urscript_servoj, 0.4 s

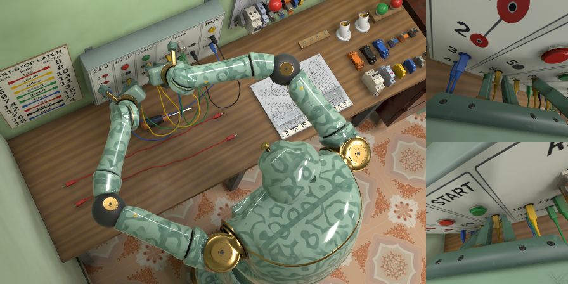R joints 120 0 -109 69 -129 72 -106, 688 43 1039, 71 6 -70, -15 -96 -23, 21. L joints 110 38 -106 87 -108 33 -125, 695 124 988, 63 -48 -61, -12 -84 53, 21. Torso joints 255. Base. Camera 16 493 2606, 21 -27 -94, -60 -79 10
servoj([2.0953, -0.0023, -1.9067, 1.2007, -2.2562, 1.2494, -1.8574]) # right
rq_move(207) # right
servoj([1.9132, 0.6693, -1.8483, 1.5266, -1.8926, 0.5813, -2.1826]) # left
rq_move(207) # left
set_torso([0.255])
set_base([0.000, 0.000, 0.0000])

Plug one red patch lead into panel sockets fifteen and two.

servoj([2.1114, 0.0064, -1.9081, 1.2390, -2.2702, 1.2653, -1.8288]) # right
servoj([1.9245, 0.6858, -1.8516, 1.5566, -1.9322, 0.5885, -2.1416]) # left
set_base([0.000, 0.000, 0.0007])
